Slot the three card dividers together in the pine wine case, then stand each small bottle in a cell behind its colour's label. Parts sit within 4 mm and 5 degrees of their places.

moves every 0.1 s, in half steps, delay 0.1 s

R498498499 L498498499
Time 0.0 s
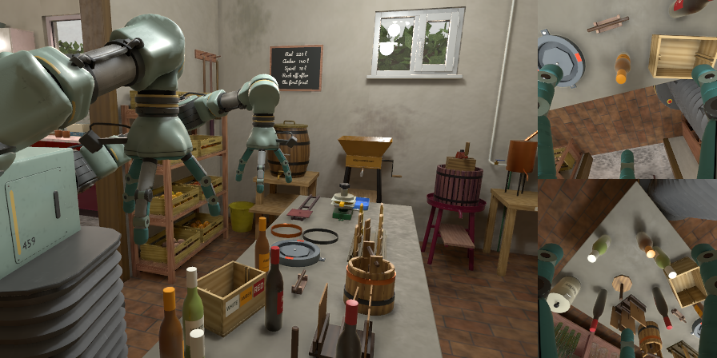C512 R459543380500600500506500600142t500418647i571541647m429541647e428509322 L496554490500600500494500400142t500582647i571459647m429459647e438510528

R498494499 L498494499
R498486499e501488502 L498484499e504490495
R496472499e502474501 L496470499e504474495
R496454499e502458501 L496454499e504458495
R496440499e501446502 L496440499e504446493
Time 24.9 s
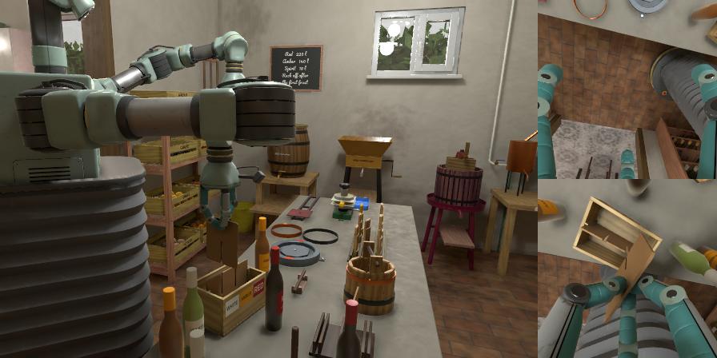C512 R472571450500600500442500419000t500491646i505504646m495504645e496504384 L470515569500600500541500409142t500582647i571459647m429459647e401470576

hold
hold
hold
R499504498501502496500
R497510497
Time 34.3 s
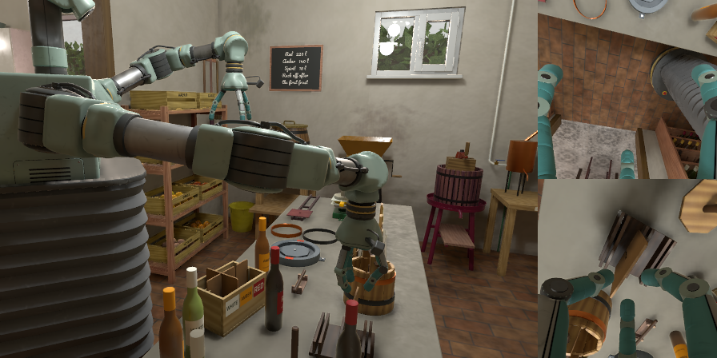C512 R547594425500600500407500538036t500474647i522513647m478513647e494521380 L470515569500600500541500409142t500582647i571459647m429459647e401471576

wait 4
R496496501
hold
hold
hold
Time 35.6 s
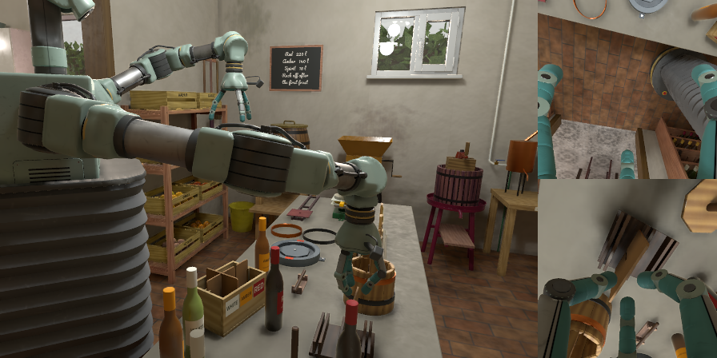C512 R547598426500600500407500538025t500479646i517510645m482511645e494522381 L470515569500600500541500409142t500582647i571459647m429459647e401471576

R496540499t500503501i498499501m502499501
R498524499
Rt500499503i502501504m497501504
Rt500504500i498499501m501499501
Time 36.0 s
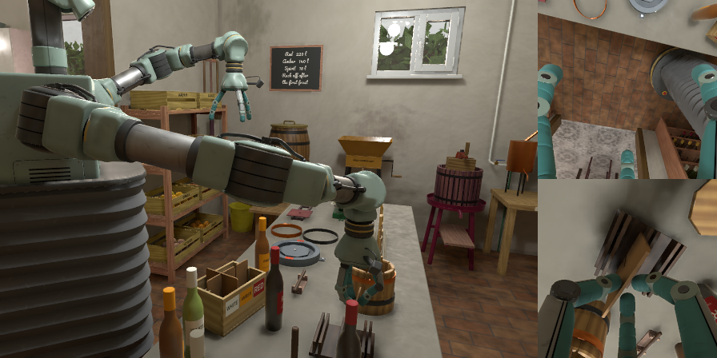C512 R547605426500600500407500538017t500483646i514508645m486508645e494526382 L470515569500600500541500409142t500582647i571459647m429459647e401471576

Rt500505500i496498500m503498500
R496498499t500505500i496497500m504498500
Rt500505500i496498500m504498500
Rt500505500i496498500m504498500
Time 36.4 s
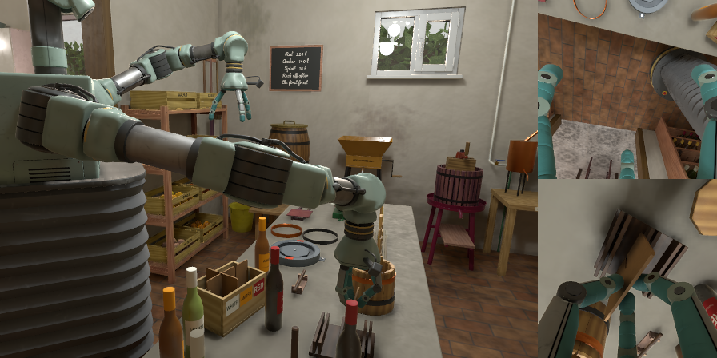C512 R547605426500600500407500538011t500487647i511507647m487507646e494527382 L470515569500600500541500409142t500582647i571459647m429459647e401471576

Rt500501500i499500500m504498500
Rt500499500m505497500
Rt500499499m505496499
R498494499m506496499
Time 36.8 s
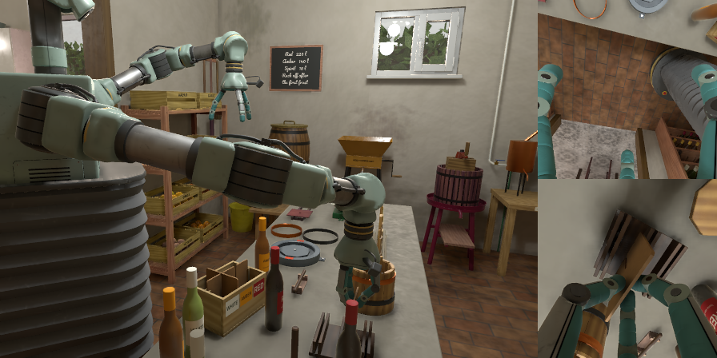C512 R547605426500600500407501538007t500489647i510506647m490506647e494527382 L470515569500600500541500409142t500582647i571459647m429459647e401471576

R498478499t500509496i491494495m509495495
R498456499t500518491i480488487m519489486
R498428499500496500500t500525485i473484478m526484477
R496406499500490500500t500524485i474484478m526483476
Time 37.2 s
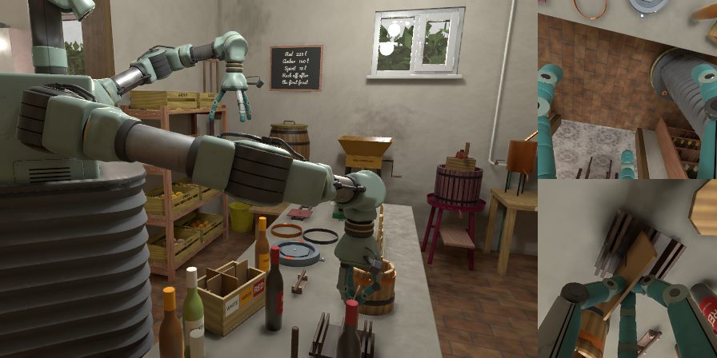C512 R547603426500600500407501538001t500490646i507505646m494504647e494525382 L470515569500600500541500409142t500582647i571459647m429459647e401471576

R496380499500476500500
R496364501500464500500i474484478
R495352503499454502500
R492350506499450502500
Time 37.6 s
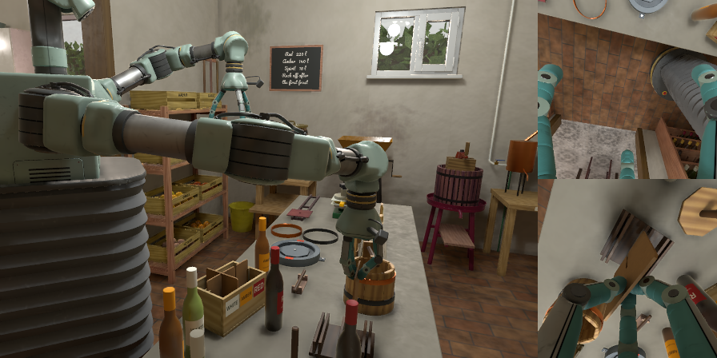C512 R547586426501600500404501528000t500491646i506505645m495504646e494516379 L470515569500600500541500409142t500582647i571459647m429459647e401471576

R479364521499452502500
R463388539500454500500
R441428566500454500500
R424464588500454500500
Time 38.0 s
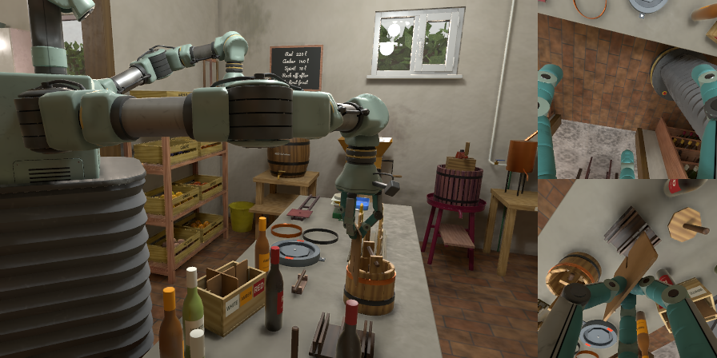C512 R545565429500600500400500502000t500491646i506505645m495504646e494503378 L470515569500600500541500409142t500582647i571459647m429459647e401471576

R408492600500452500500
R396506603500450500500
R385512597500448500500m525482477
R378514589499448502500
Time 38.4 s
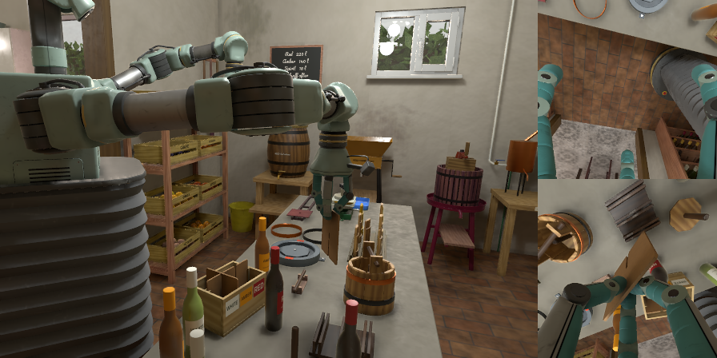C512 R532561443501600500403501476000t500491646i506505645m495504646e495500382 L470515569500600500541500409142t500582647i571459647m429459647e401471576

R369516576499448502500
R360516563501450502500
R355516546502450501500e505506525
R351516531502450501500
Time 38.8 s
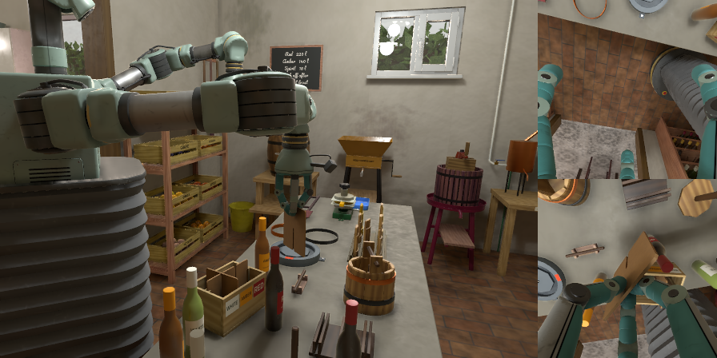C512 R512564456500600499414500449000t500491646i506505645m495504646e496501387 L470515569500600500541500409142t500582647i571459647m429459647e401471576

R354520519500450500500
R362524513499452502500
R389530507499460502500
R422534504501470502500
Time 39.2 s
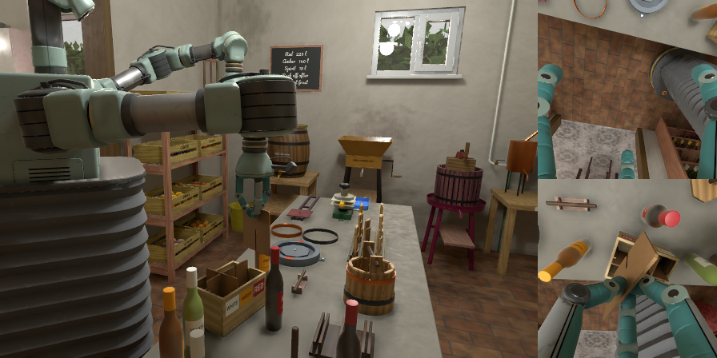C512 R489567460501600500431500428000t500491646i506505645m495504646e497502391 L470515569500600500541500409142t500582647i571459647m429459647e401470576

R454526501501482502500
hold
Rt501523485m524481477
R497500497500498500500
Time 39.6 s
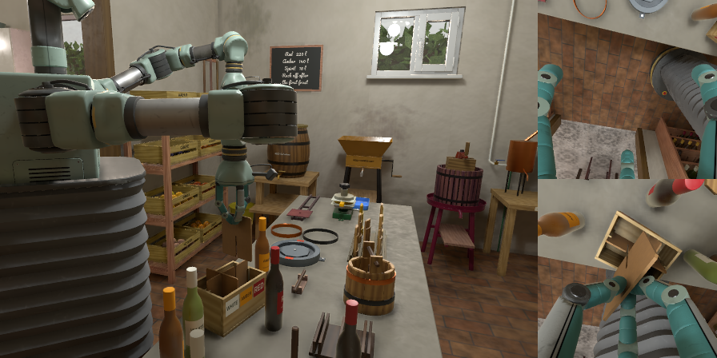C512 R479572461500600500441500419000t500491646i506505645m495504646e497505393 L470515569500600500541500409142t500582647i571459647m429459647e401471576

hold
hold
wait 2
R501498498
R501498496
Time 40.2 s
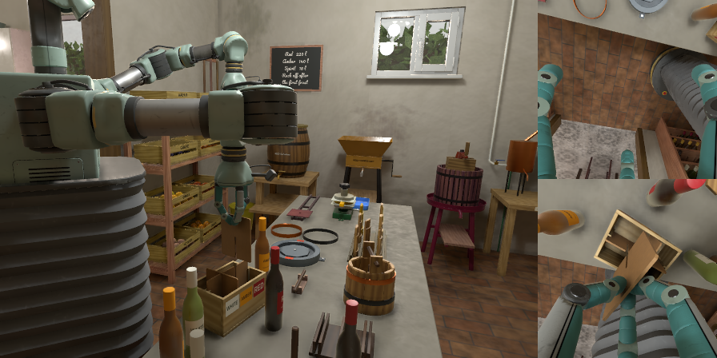C512 R479572461500600500442500418000t500491646i505505645m495504646e497505393 L470515569500600500541500409142t500582647i571459647m429459647e401471576

hold
hold
hold
R497504497504494501500
R497512497505490504500
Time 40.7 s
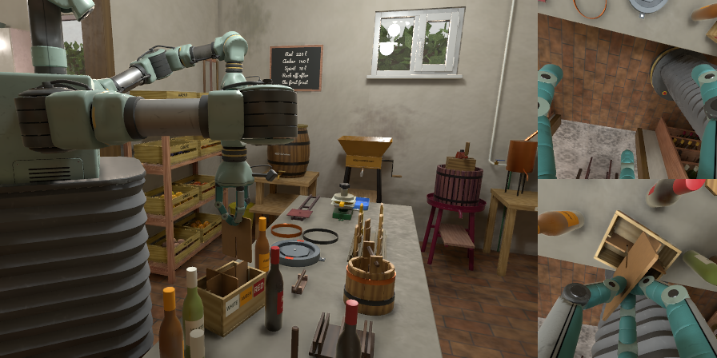C512 R479572461500600500442500418000t500491646i505505645m495504646e497505393 L470515569500600500541500409142t500582647i571459647m429459647e401471576

R497518497505490504500
R497522497
R498522499
R496524499
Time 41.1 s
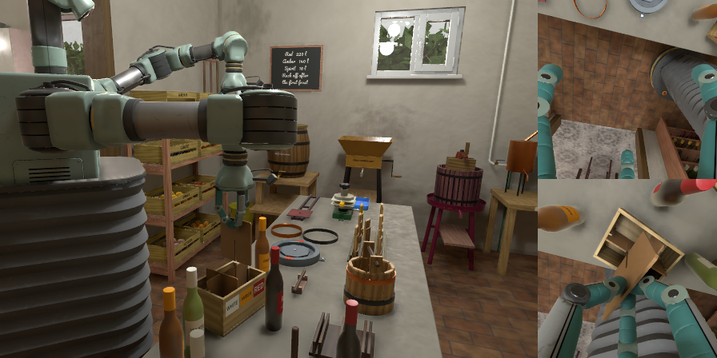C512 R479575461498600502446501416000t500491646i505505645m495504646e497507391 L470515569500600500541500409142t500582647i571459647m429459647e401471576

R498524499
R498524499t501523485m523480477
R498528499
R499534498
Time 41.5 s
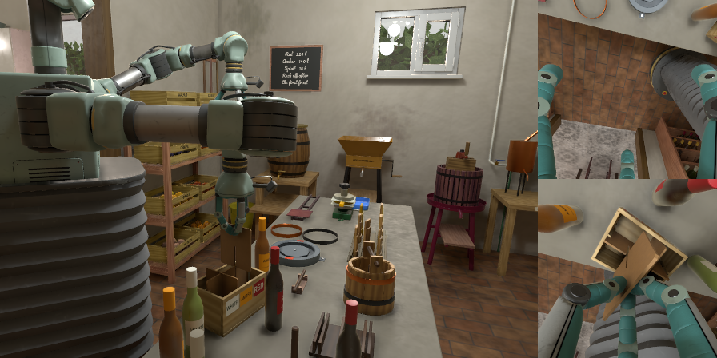C512 R479579461498600502446501416000t500491646i505505645m495504646e497510392 L470515569500600500541500409142t500582647i571459647m429459647e401471576

R497540497
R499542498
R499532498
hold
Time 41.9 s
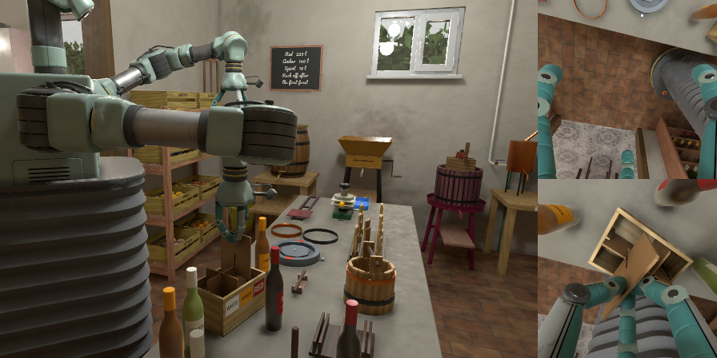C512 R479584461498600503446501416000t500491646i505505645m495503646e497514392 L470515569500600500541500409142t500582647i571459647m429459647e401471576

R499508498t501523485
Rt501523485
Rt501523485
Rt501523485
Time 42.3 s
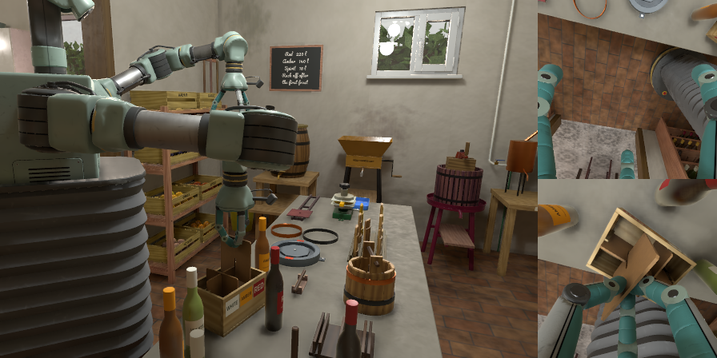C512 R479587461498600503446501416000t500491646i505505645m495503646e497515392 L470515569500600500541500409142t500582647i571459647m429459647e401471576

R497504497t501523485
R499514498t501523485
R499524498500498500500t501523485
R499534498501498498500t501523485
R499540498501496498500t501523485
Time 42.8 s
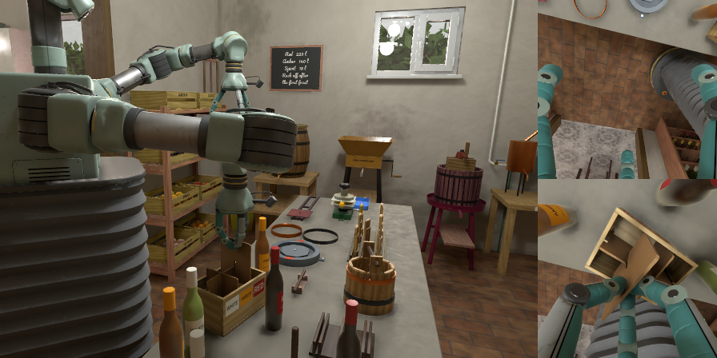C512 R479589461498600503446501416000t500491646i505505645m495503646e497516392 L470515569500600500541500409142t500582647i571459647m429459647e401471576

R499544498t501523485
R499546498501496498500t501523485
R499542498t502523485
R499536498t501518489i480487484m519486484
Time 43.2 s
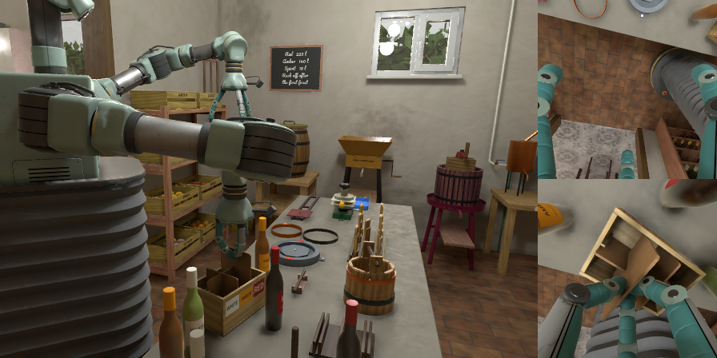C512 R479595461499600503448502415000t500491646i505505645m494503646e497520392 L470515569500600500541500409142t500582647i571459647m429459647e401471576

R499526498t500506497i493495496m507494496
R499516498t500499500i501500500m499500500
Rt500498500i502501500m498501500
Rt500497500i502501500m497501500
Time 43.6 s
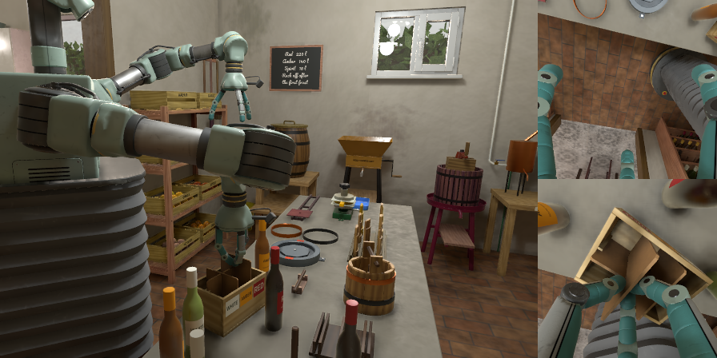C512 R479599461499600503449502414003t500489646i506506646m493505647e496523393 L470515569500600500541500409142t500582647i571459647m429459647e401471576

Rt500496500i503502500m497501500
Rt500491500i510504501m489505500
Ri510504501
Rt500493500m493504500
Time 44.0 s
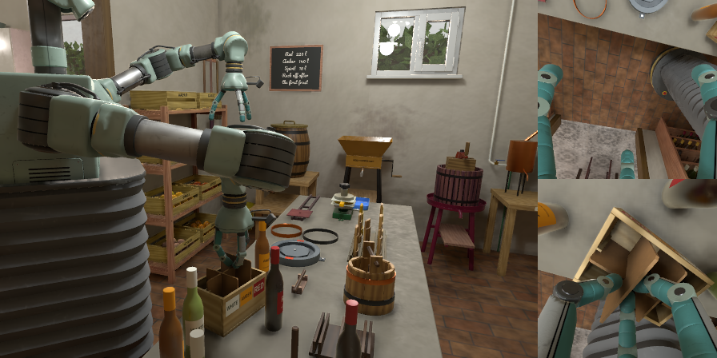C512 R479600461499600503449502414015t500483646i512508646m487507646e496523393 L470515569500600500541500409142t500582647i571459647m429459647e401471576

R499494498t500495500
R499476498496508499500t500498500i501500500
R498454499494516498500t500501500
R498448499494516498500t500503500
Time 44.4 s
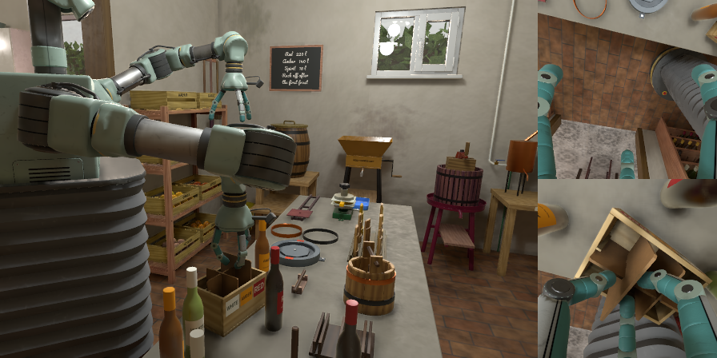C512 R479598460500600502447502415026t500477646i517510646m482510646e496523393 L470515569500600500541500409142t500582647i571459647m429459647e401471576

R499454502
R505472510
R513486519
R514500517
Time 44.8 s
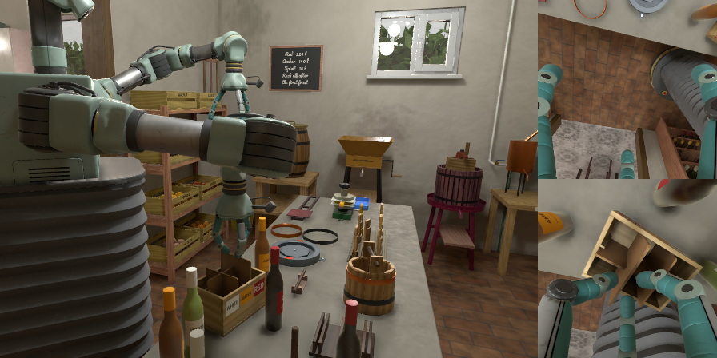C512 R480592461500600500442500419024t500480646i517510646m482510646e497518394 L470515569500600500541500409142t500582647i571459647m429459647e401470576

R509512511
R503520503
R501526498
R499530498
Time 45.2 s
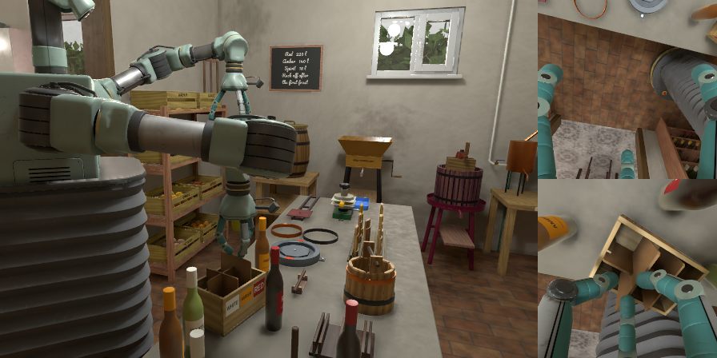C512 R481593463500600500442500419023t500480646i517510646m483510646e497519396 L470515569500600500541500409142t500582647i571459647m429459647e401471576

R497534497i501500501
R497536497m499500501
R497534497
R499524498i502501502m499500502
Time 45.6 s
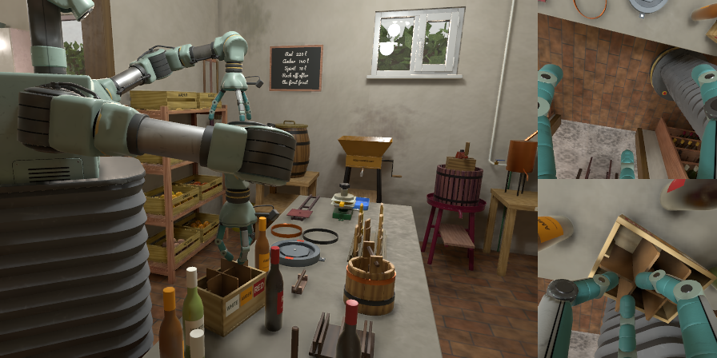C512 R481598463500600500442500419023t500480646i516509646m483510646e497522397 L470515569500600500541500409142t500582647i571459647m429459647e401471576

hold
Rt500500501
hold
Ri503501501
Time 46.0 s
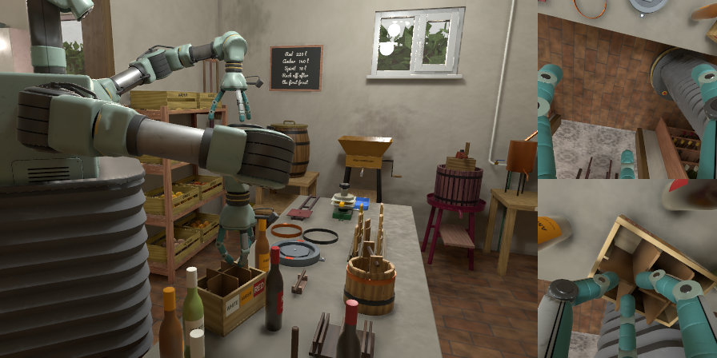C512 R481600463500600500442500419023t500480647i516510646m484510646e497523397 L470515569500600500541500409142t500582647i571459647m429459647e401471576

Rm498500501
R499508496t500496500i506503501m494502501
R499494496t500489500i511506501m489505501
R499472496t500488500i513506501m487506501
R502436492500498500500t500490500i512506501m488506501
R510402486t500499500i503501500m497502500
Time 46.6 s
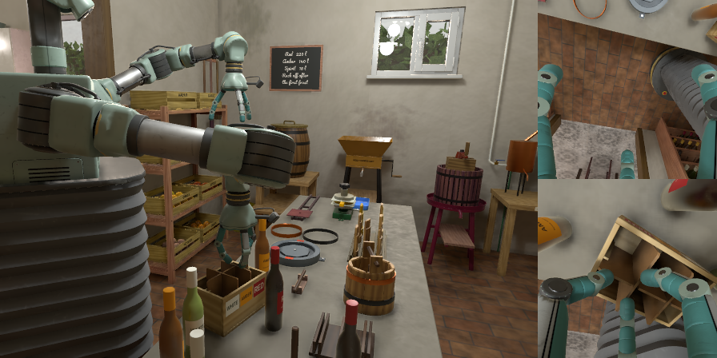C512 R482599463500600500442500419040t500472647i524514647m476513647e497523397 L470515569500600500541500409142t500582647i571459647m429459647e401471576

R523384471t500502500i497499499m502499499
R540382456500498500500t500503500m504498499
R560398439
R577416425i498499500
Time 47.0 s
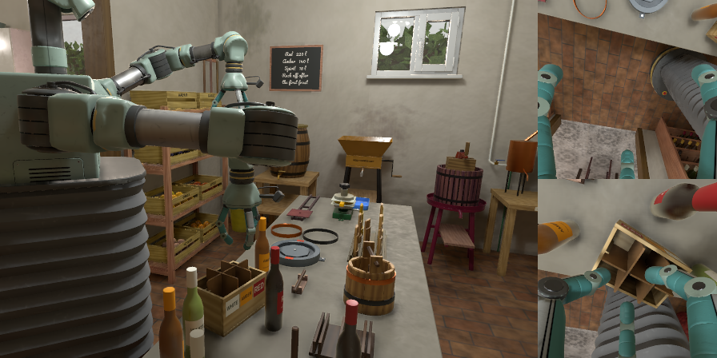C512 R485583460500600500443500418044t500471646i526515647m474515647e497512391 L470515569500600500541500409142t500582647i571459647m429459647e401470576

R584442414500498500500
R584466414
R567492430
R548508452500498500500
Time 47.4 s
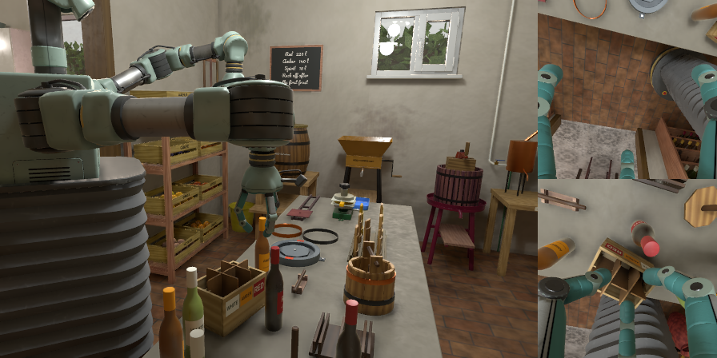C512 R498572448500600500444500417041t500472646i524514647m475514646e494504378 L470515569500600500541500409142t500582647i571459647m429459647e401471576

R525512472
R510508486
hold
hold
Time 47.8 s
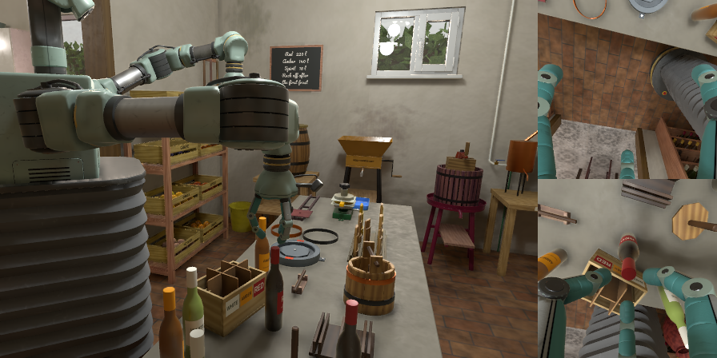C512 R504574442500600500444500417041t500472646i524514647m475514646e492504372 L470515569500600500541500409142t500582647i571459647m429459647e401471576

hold
R498498499
hold
hold
R498498501
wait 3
R498510499t500504500i497498500m503498500
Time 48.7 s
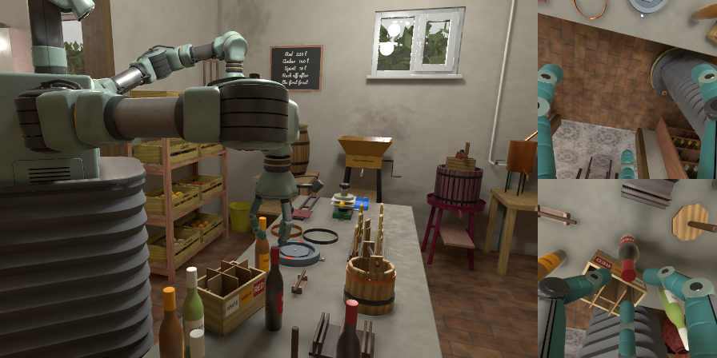C512 R504574442500600500444500417041t500472646i524514647m475514646e493504373 L470515569500600500541500409142t500582647i571459647m429459647e401471576

R498522499i496498500m504498500
R499538498t500504500
R499546498t500504499i494496498m506497498
R496548499t500502500i497498500m502499500
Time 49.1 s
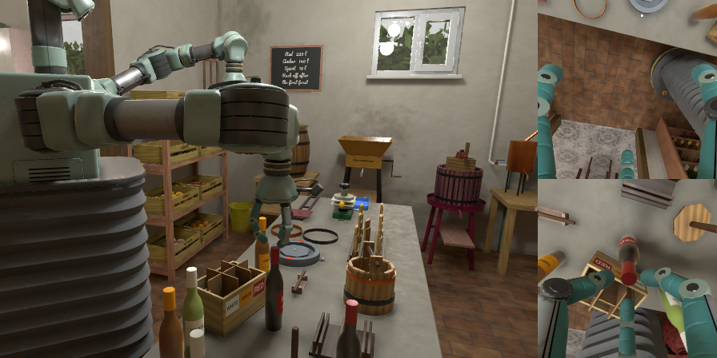C512 R505577442500600500444500417033t500476646i521512647m478512646e493506373 L470515569500600500541500409142t500582647i571459647m429459647e401471576

R496542499t500504501i497498501m503498501
R496528499t500503501i497499501m502499501
Rt500505500i496498500m504498500
Rt500506500i495497500m504497500
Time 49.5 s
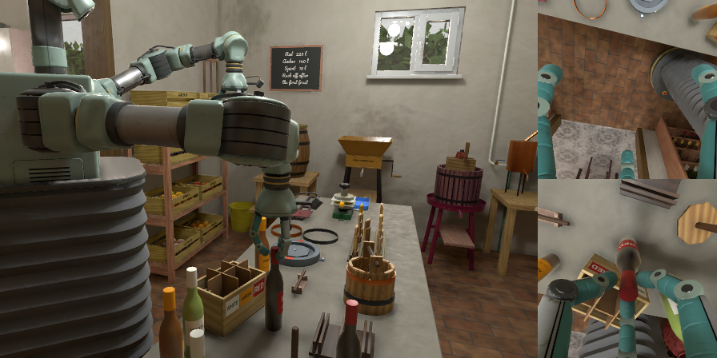C512 R504584442500600500444500417025t500480647i517510647m482511647e493510373 L470515569500600500541500409142t500582647i571459647m429459647e401471576

Rt500505500i495497500m504498500
Rt500505500i501500500m504498500
Rt500505497i493496496m506497497
Rt500514492i481489488m517490489
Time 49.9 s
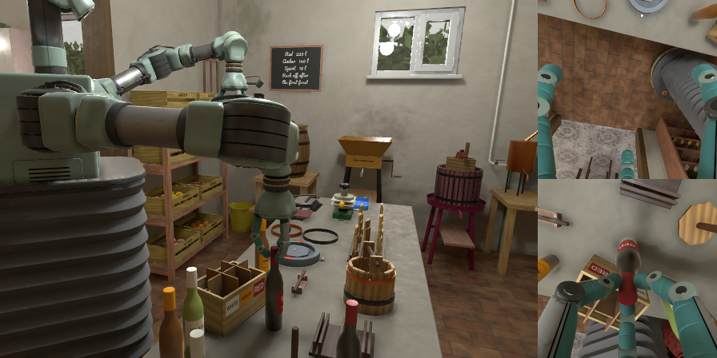C512 R504585442500600500444500417017t500485647i514508647m485509647e493511373 L470515569500600500541500409142t500582647i571459647m429459647e401470576

Rt500517490i476486485m521487486
Ri478487486
R498496499
hold
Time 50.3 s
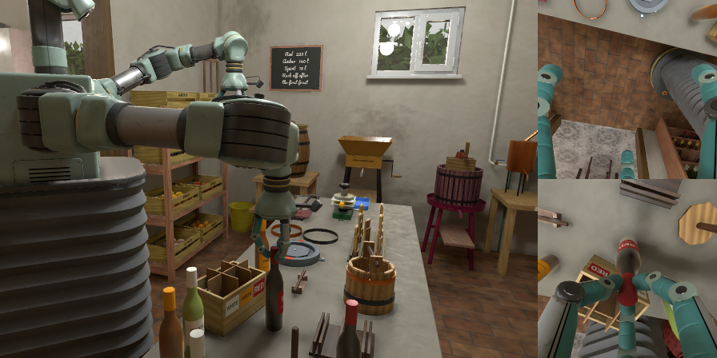C512 R504585442500600500444500417014t500486646i513507646m486508646e493511373 L470515569500600500541500409142t500582647i571459647m429459647e401471576

hold
hold
R498494499
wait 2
R498478499
R498460499
R498428501
R495400503
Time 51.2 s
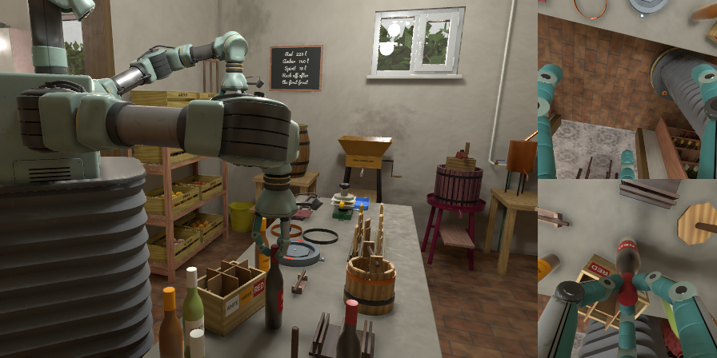C512 R505583442500600500444500417014t500486646i513507646m486508646e493510373 L470515569500600500541500409142t500582647i571459647m429459647e401471576

R492378506500502500500t500518490i476487484m523487484
R486366511t500520488i474485481m526485481
R477366520t500523486i471484478m528484478e498422522
R467370534m528484479e500424535
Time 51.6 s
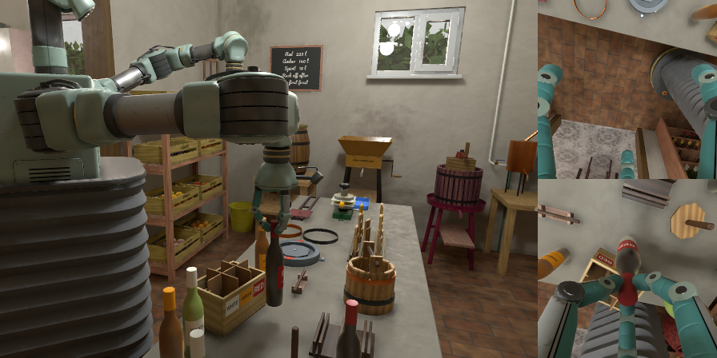C512 R504567442500600500444500417014t500486646i513507646m486508646e492501373 L470515569500600500541500409142t500582647i571459647m429459647e401470576

R449388552500502500500e504432551
R433410570t500522487
R420442585
R414470593
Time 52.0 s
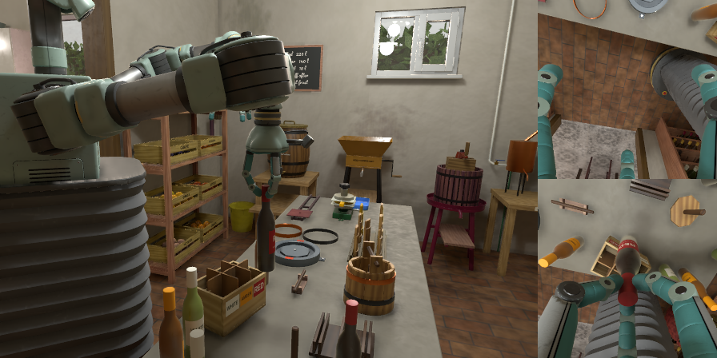C512 R497549449500600501443501418013t500486646i513507646m486508646e492489379 L470515569500600500541500409142t500582647i571459647m429459647e401471576

R414494593500502500500
R418510586
R434520568
R453524546
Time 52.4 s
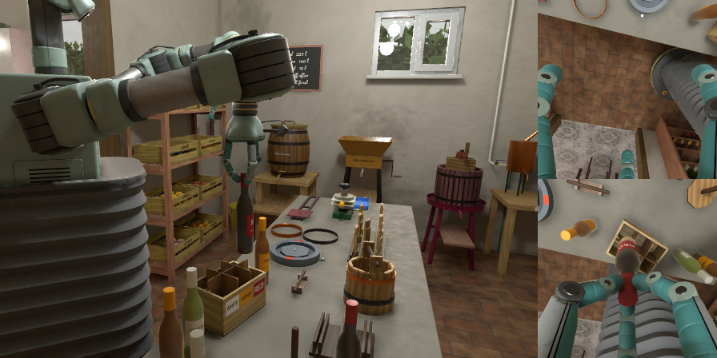C512 R484546464500600500442500418013t500486646i513507646m486508646e495487394 L470515569500600500541500409142t500582647i571459647m429459647e401471576

R472518525
hold
hold
hold
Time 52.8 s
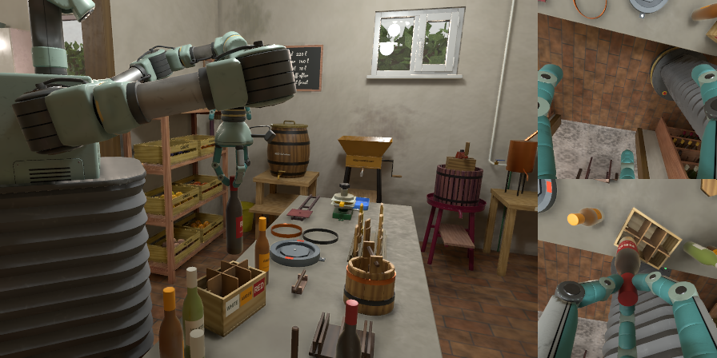C512 R478550470500600500442500418013t500486646i513507646m486508646e496490402 L470515569500600500541500409142t500582647i571459647m429459647e401471576

hold
hold
hold
hold
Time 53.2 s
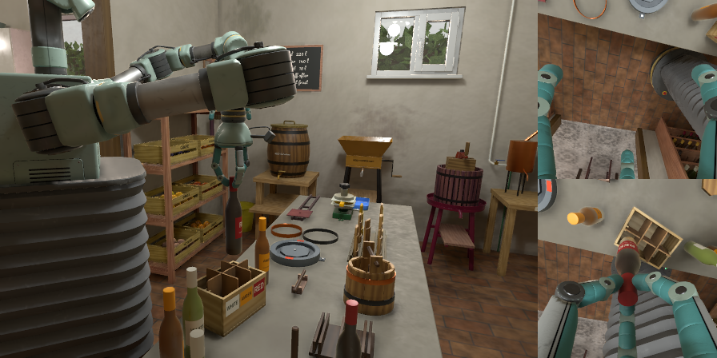C512 R478550470500600500442500418013t500486646i513507646m486508646e496490402 L470515569500600500541500409142t500582647i571459647m429459647e401471576

R499496496
hold
hold
hold
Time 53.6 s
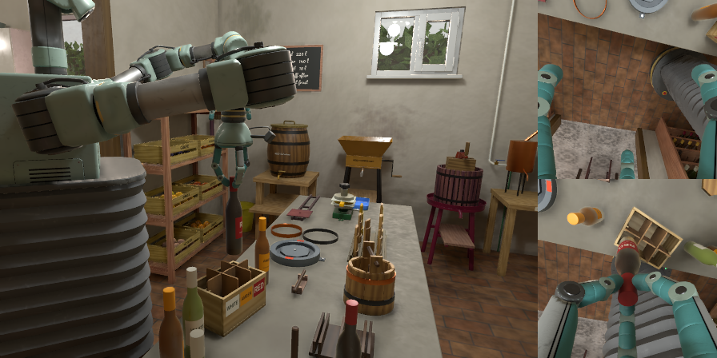C512 R478550470500600500442500418013t500486646i513507646m486508646e496490402 L470515569500600500541500409142t500582647i571459647m429459647e401471576

R499508498
R501520498499500502500
R501532498
R501540498
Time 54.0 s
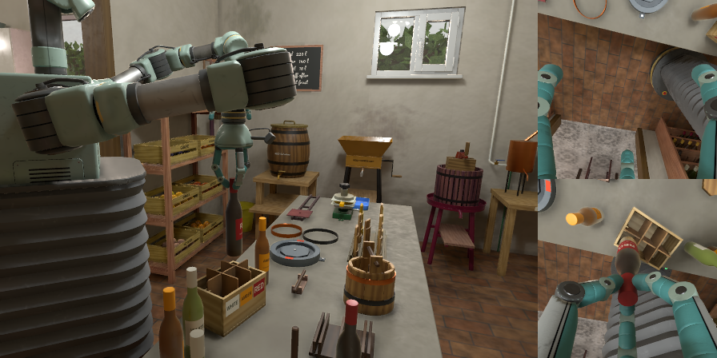C512 R478552470500600500442500418013t500486646i513507646m486508646e496491402 L470515569500600500541500409142t500582647i571459647m429459647e401471576

R499556498
R497572497
R497594497
R497604497
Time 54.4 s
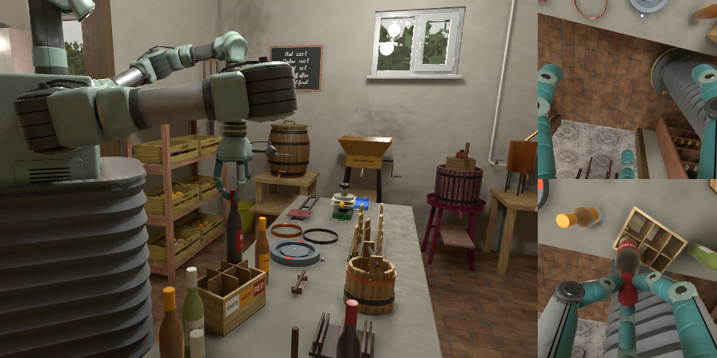C512 R479560470499600500442499418013t500486646i513507646m486508646e497497402 L470515569500600500541500409142t500582647i571459647m429459647e401471576

R497600497
R499586498
R499564498
R499544498t500517490i478487485m523488485
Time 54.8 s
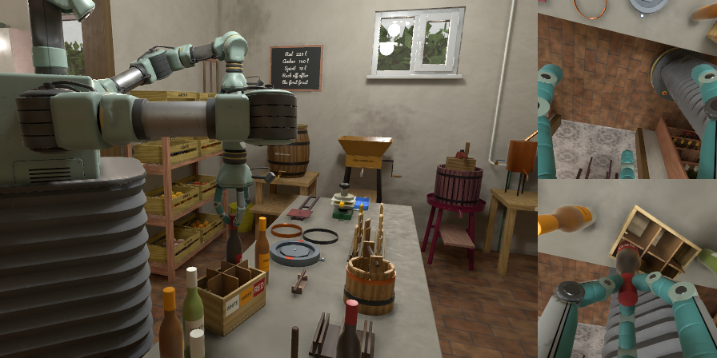C512 R479577470499600500442499418013t500486646i512507646m486508646e498508403 L470515569500600500541500409142t500582647i571459647m429459647e401471576

R496526499t500506497i492495496m508496496
R496512499t500499500i501500500m499500500
Rt500498500i501501500m498501500
R499500498t500497500i502502500m497501500
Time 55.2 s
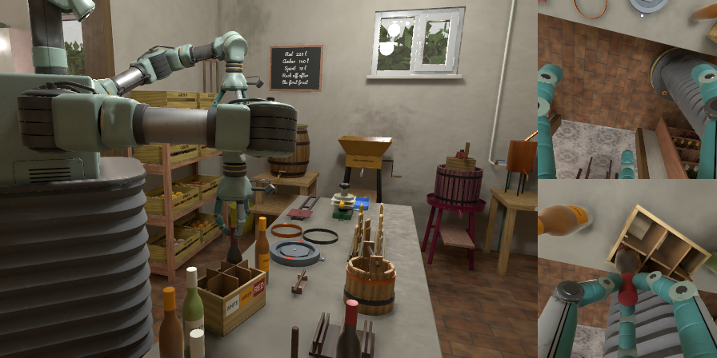C512 R479583470499600500442500418016t500485646i514508646m486508646e498512403 L470515569500600500541500409142t500582647i571459647m429459647e401471576

Rt500496500i503502500m497502500
Rt500492500i507504500m494504500
Rm496503500
Ri504502500
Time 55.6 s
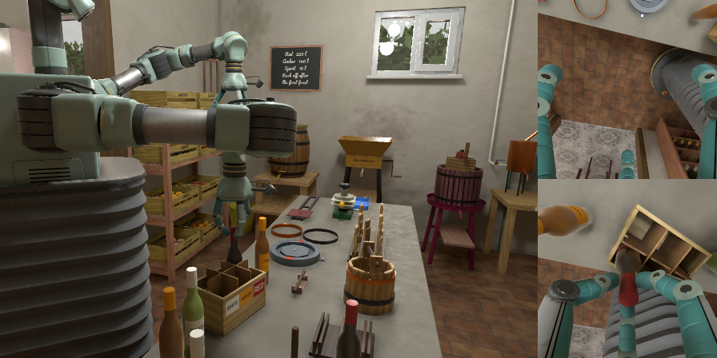C512 R479583470499600500442500418025t500480646i517510646m482511646e498512403 L470515569500600500541500409142t500582647i571459647m429459647e401471576

R499494498
R499482498
R498468499t500496500i503502500m496502500
R499452502
